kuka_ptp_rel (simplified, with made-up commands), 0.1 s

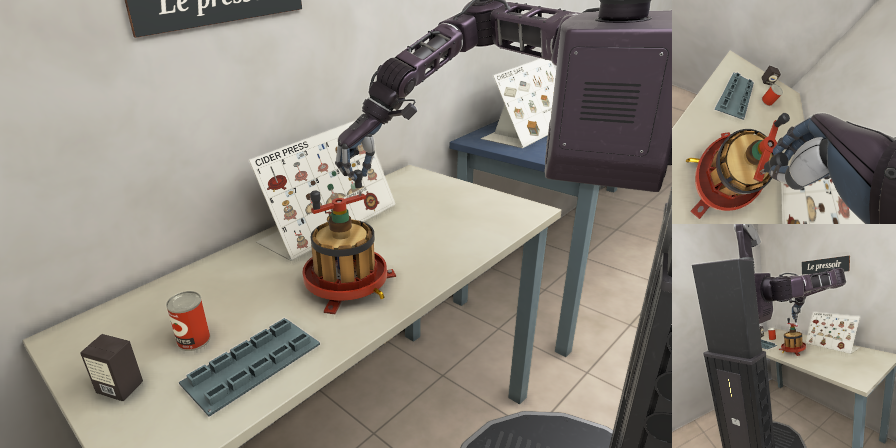R joints 98 39 -110 111 68 -42 38, 491 -27 256, -1 0 -100, 69 72 -1, 12, tips 12 27 104, 20 50 105, 4 52 105, -9 36 47, -19 35 43. Torso joints 667. Base. Camera 7 852 670, 47 -75 -47, -87 -49 -8

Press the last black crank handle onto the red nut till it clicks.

PTP_REL {A1 -0.04, A2 -0.02, A3 0.00, A4 0.02, A5 -0.08, A6 -0.01, A7 0.07}
GRIP(0.2)
